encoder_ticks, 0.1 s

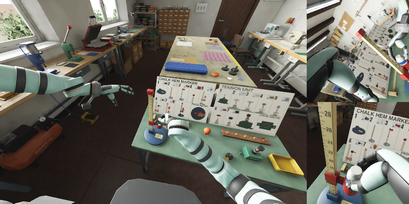R joints 30 14 -43 113 30 -93 113, 448 29 172, 16 54 -82, 97 -26 2, 27, tips 14 21 104, 18 61 105, 4 61 105. L joints -51 137 34 111 -127 -30 -117, 449 212 327, 24 -38 -89, -47 76 -45, 81, tips 13 10 103, 18 -89 104, 3 -89 105. Torso joints 333. Base. Camera 98 13 667, 71 11 -69, 14 -99 -1
2384,2212,1559,3331,2385,985,3328,27,14,21,104,18,61,105,4,61,105,1463,3604,2430,3306,598,1711,720,81,13,10,103,18,-89,104,3,-89,105,333,0,0,2048

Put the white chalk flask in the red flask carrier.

2383,2212,1560,3332,2386,983,3328,31,14,19,104,18,63,105,4,63,105,1464,3604,2430,3306,597,1711,721,81,13,10,103,18,-89,104,3,-89,105,332,0,0,2048
